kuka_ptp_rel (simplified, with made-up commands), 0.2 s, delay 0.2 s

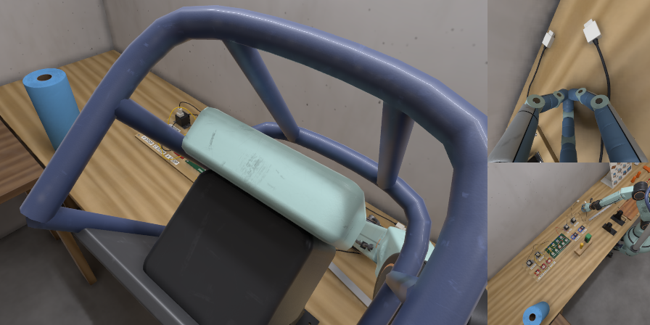R joints -25 22 105 -80 19 -85, 575 208 875, 65 2 -76, -76 -2 -65, 0, tips 0 -8 147, 7 3 147, -7 3 147. Torso joints 153. Base. Camera -99 135 1679, 56 47 -69, 67 -74 4

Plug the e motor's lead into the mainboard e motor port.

PTP_REL {A1 1.14, A2 0.96, A3 -2.11, A4 3.23, A5 -0.61, A6 -4.12}
GRIP(0.2)
